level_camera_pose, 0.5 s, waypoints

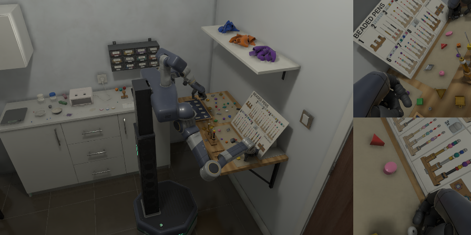R 460 1204 1275, 0 100 1, 56 -1 83, 13, tips 17 27 106, 17 67 107, 6 43 74, -10 40 66, -21 39 60. L 160 995 1659, 0 100 -1, -97 0 24, 12, tips 18 -27 107, 17 -66 108, 7 -43 74, -10 -40 66, -22 -40 59. Base. Camera 2062, 0 57 82, 100 0 0
R615801569500600501556499583013t500500500i500500500m500500500r500500500l500500500 L540749665500600499403500524012t500500500i500500500m500500500r500500500l500500500 B500500500

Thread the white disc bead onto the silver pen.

R615801569500600500556499583005t500505500i500493500m500500499 Lm500500499
